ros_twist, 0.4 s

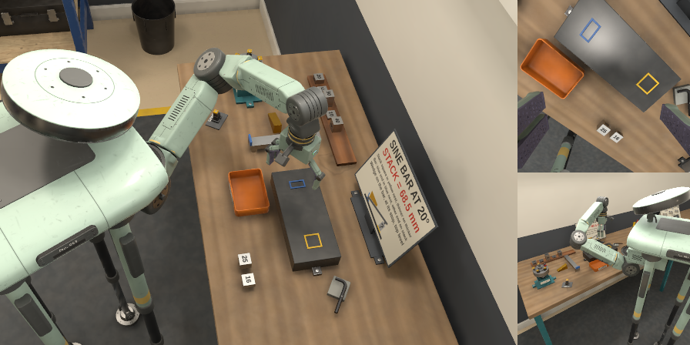R 537 -224 234, -1 0 -100, 23 -97 0, 120. Base. Camera -78 -749 1329, 40 43 -81, 78 -62 6

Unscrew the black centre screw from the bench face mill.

twist: {linear: {x: 0.156, y: 0.212, z: 0.008}, angular: {x: 0.00, y: 0.01, z: 0.21}}
gripper: {position: 0.120}
cmd_vel: {linear: {x: 0.000, y: 0.000}, angular: {z: 0.000}}
